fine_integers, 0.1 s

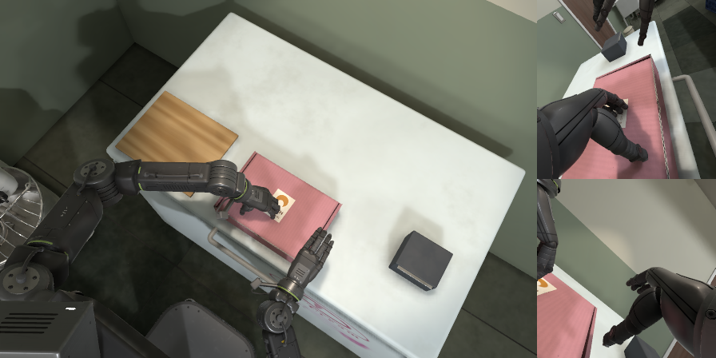R 507 -167 160, 76 1 -65, 65 1 76, 81, tips 13 -8 104, 18 87 105, 4 87 105, -11 88 102, -24 86 87. L 512 6 94, -11 3 -99, -51 86 8, 70, tips 13 2 105, 18 -81 106, 4 -80 105, -11 -81 102, -23 -80 90. Base. Camera 256 -202 1183, 31 21 -93, 56 -83 0
50682,-16717,15996,16927,17167,7928,8060,1263,-848,10358,1752,8734,10485,365,8703,10496,-1057,8797,10201,-2353,8633,8666,51228,567,9365,8064,-29303,-880,7013,1260,233,10478,1755,-8089,10552,361,-7991,10487,-1066,-8066,10222,-2283,-8022,8968,0,0,0

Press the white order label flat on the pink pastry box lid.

50701,-16704,15964,16930,17168,7926,8060,1272,-813,10397,1746,8700,10463,371,8723,10494,-1035,8716,10262,-2349,8637,8684,51210,520,8937,8041,-29265,-937,7069,1249,207,10438,1750,-8069,10512,360,-8067,10559,-1062,-8028,10215,-2354,-8111,8960,-2,5,2
